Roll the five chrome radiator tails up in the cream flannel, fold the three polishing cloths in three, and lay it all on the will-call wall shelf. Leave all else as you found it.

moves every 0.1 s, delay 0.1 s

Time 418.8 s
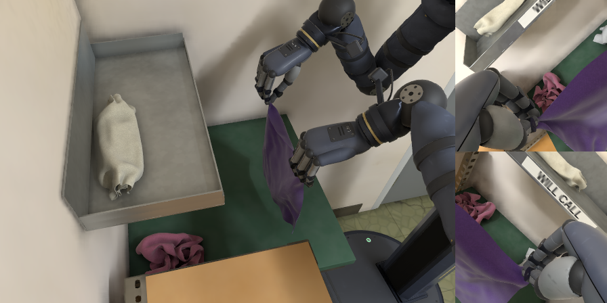C550 R526632400484598493410483461000t517550621i516558626m504552624r487549622l473551609e600649439 L538632349482598499598518502000t513451620i517441626m504446625r488450622l472448610e582597270

hold
hold
hold
hold
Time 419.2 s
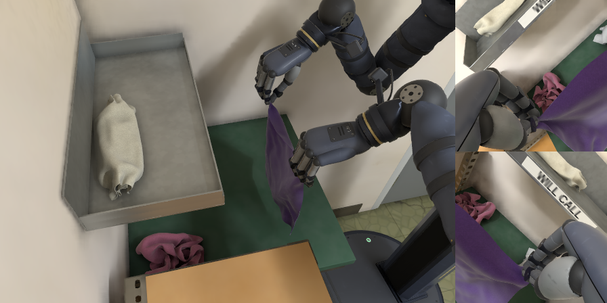C550 R526632400484598493410483461000t517550621i516558626m504552624r487549622l473551609e600649439 L538632349482598499598518502000t513451620i517441626m504446625r488450622l472448610e582597270

hold
hold
hold
hold
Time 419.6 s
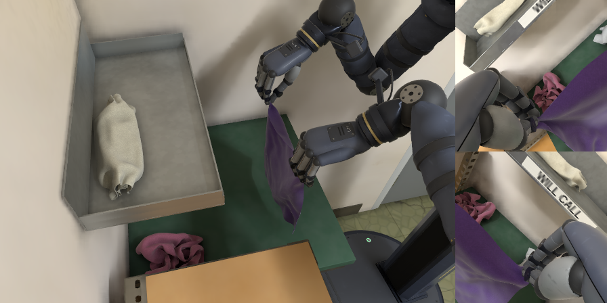C550 R526632400484598493410483461000t517550621i516558626m504552624r487549622l473551609e600649439 L538632349482598499598518502000t513451620i517441626m504446625r488450622l472448610e582597270

hold
hold
hold
hold
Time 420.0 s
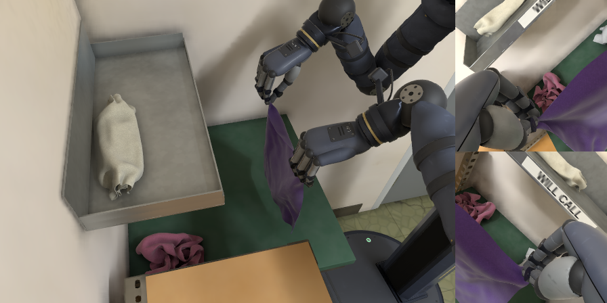C550 R526632400484598493410483461000t517550621i516558626m504552624r487549622l473551609e600649439 L538632349482598499598518502000t513451620i517441626m504446625r488450622l472448610e582597270

hold
hold
R501502500 L500502500
R501504500 L500504500
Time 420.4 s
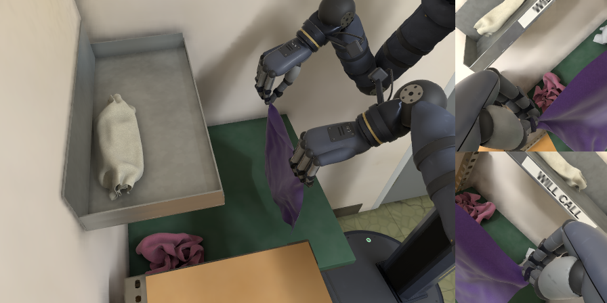C550 R526632400484598493410483461000t517550621i516558626m504552624r487549622l473551609e600649439 L538632349482598499598518502000t513451620i517441626m504446625r488450622l472448610e582597270

R500506501 L501506500
R500508501500501499500 L501508500501500499500
R500509500 L500510499
R500510500 L500511499500500499500
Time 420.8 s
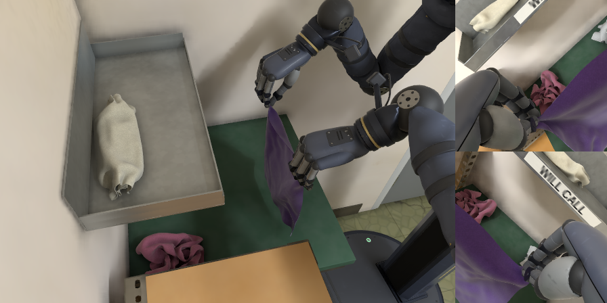C550 R526635400485599493409483462000t517550621i516558626m504552624r487549622l473551609e602649439 L538635349483599500599517503000t513451620i517441626m504446625r488450622l472448610e583599270

R499512500 L499512499500500499500
R498513500500500499500 L497513499
R495513499 L494513499500500499500
R492513498 L492512498
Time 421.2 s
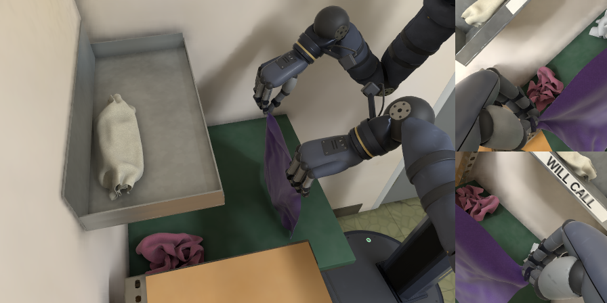C550 R525641400486599493409484461000t517550621i516558626m504552624r487549622l473551609e606650439 L537641349485599500599515502000t513451620i517441626m504446625r488450622l472448610e585601269

R490513498501500499500 L491512498
R490512498 L490513497
R490512497 L490512498500500499500
R490512497e499502494 L490512497e500500500
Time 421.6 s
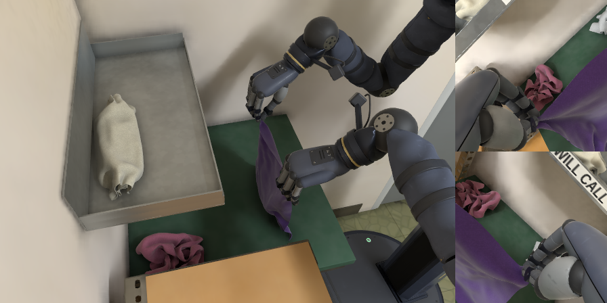C550 R521646399487599494409486461000t517550621i516558626m504552624r487549622l473551609e606650439 L533647348485599500599515503000t513451620i517441626m504446625r488450622l472448610e585603270

R490511498500500500500e498502494 L490512498
R489511498 L490511497
R489511497 L489511497
R489511497 L489511497
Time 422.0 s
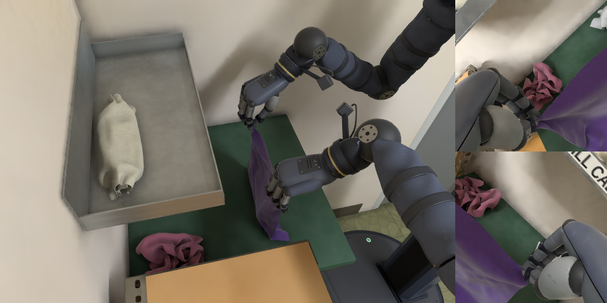C550 R516652398487599494409486461000t517550621i516558626m504552624r487549622l473551609e605651437 L528652347486599500599514502000t513451620i517441626m504446625r488450622l472448610e585604270

R489511497 L489510498
R489511497 L489510498
R489511498 L489511497
R489510498 L489511497
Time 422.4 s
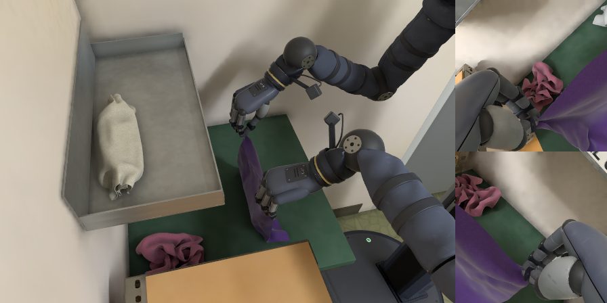C550 R511657396487599494409486461000t517550621i516558626m504552624r487549622l473551609e603651435 L523657345486599500599514503000t513451620i517441626m504446625r488450622l472448610e586606271

R489510497 L489511497
R489511497 L489511498
R489510497 L489510498
R490509498 L490510497e498499503
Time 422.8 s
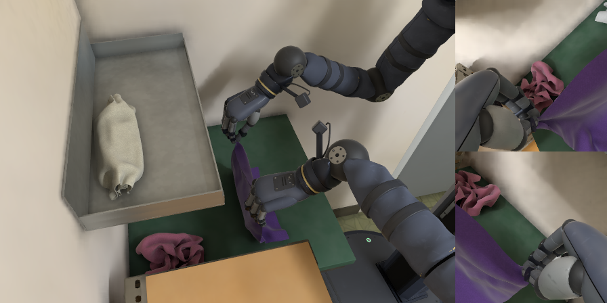C550 R506662395487599494409486461000t517550621i516558626m504552624r487549622l473551609e601650434 L518662344486599500599514502000t513451620i517441626m504446625r488450622l472448610e586607272

R491509498 L491509497
R492508498 L492507498
R493506498 L494506499
R495505498 L495505499
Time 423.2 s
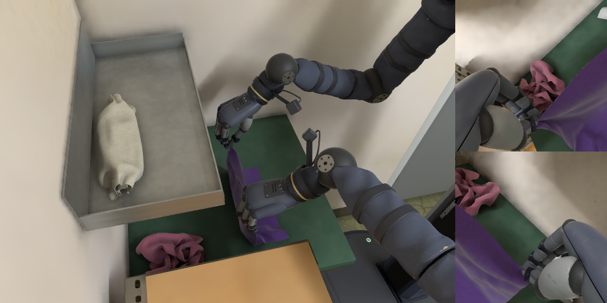C550 R502665394487599494409486461000t517550621i516558626m504552624r487549622l473551609e599650433 L514666343486599500599514502000t513451620i517441626m504446625r488450622l472448610e585608274

R496505499 L495504498
R497503500 L496503499
R498502500
hold
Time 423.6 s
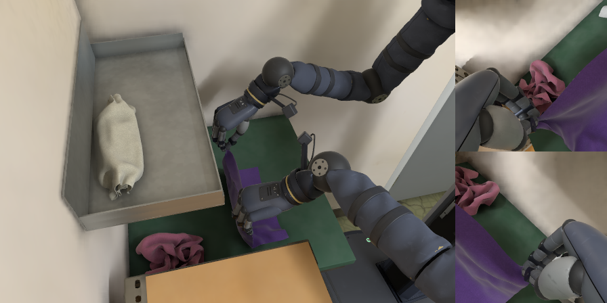C550 R500667394487599494409486461000t517550621i516558626m504552624r487549622l473551609e598650432 L512667343486599500599514502000t513451620i517441626m504446625r488450622l472448610e585608275

hold
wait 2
R502500500 L502501500
R504500501 L504501501
R506501502 L506501501
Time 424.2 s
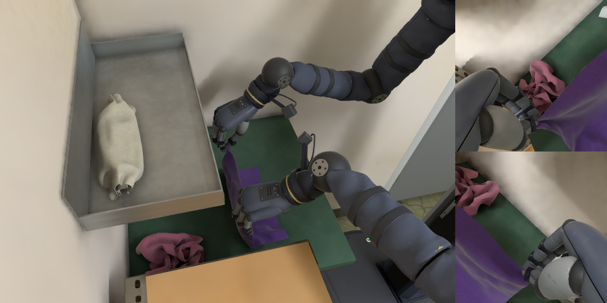C550 R500667394487599494409486461000t517550621i516558626m504552624r487549622l473551609e598650432 L512668343486599500599514502000t513451620i517441626m504446625r488450622l472448610e585608275

R508501503 L508501501500500501500
R509501504500500501500 L509502502
R510502504 L510502503
R511503504499500501500 L512502503500500501500
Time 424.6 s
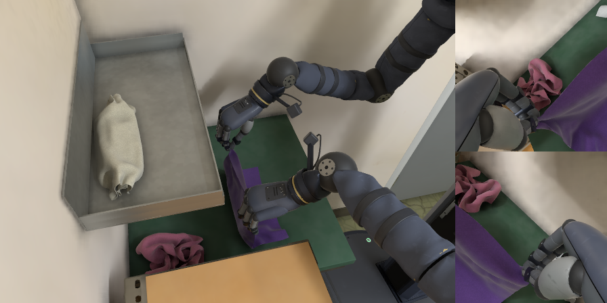C550 R503668395486599494409485461000t517550621i516558626m504552624r487549622l473551609e602651433 L515668344485599500599515502000t513451620i517441626m504446625r488450622l472448610e586610274

R512503504 L513503503
R514503505500500501500 L514504503500501501500
R515504505 L515504503500501502500e504504497
R515506505500500501500 L515506503e504504498
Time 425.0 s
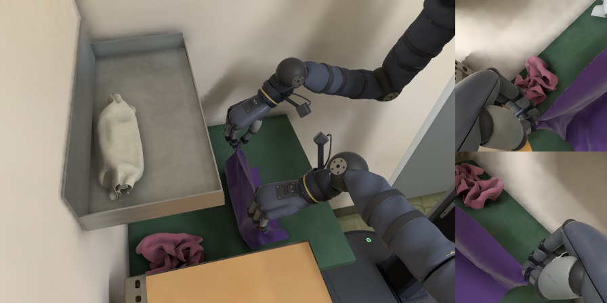C550 R509669397485599493409484461000t517550621i516558626m504552624r487549622l473551609e608651436 L521669345484599500599516502000t513451620i517441626m504446625r488450622l472448610e588612273

R514507505499500502500 L514507503500500501500e505506500
R513509505 L514509504500500501500e505507500
R514509504500499501500 L514509504500500502500
R514509504500499501500 L514509503
